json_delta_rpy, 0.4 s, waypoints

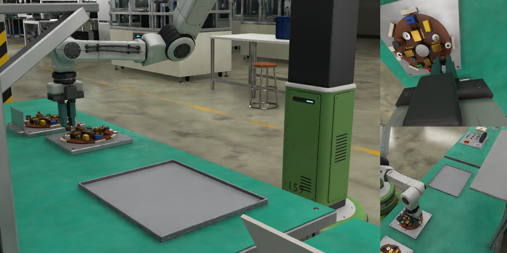R 679 -335 64, 0 0 -100, 100 -2 0, 14. Base. Camera 1264 1003 411, -60 -76 -25, -78 62 -1

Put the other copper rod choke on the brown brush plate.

{"arm": {"position": {"x": -0.7, "y": 0.2, "z": -10.3}, "rotation": {"roll": 0.0, "pitch": -0.1, "yaw": 0.0}, "grip": 0.00}, "base": {"forward": 0.1, "left": 0.0, "turn_left": 0.0}}
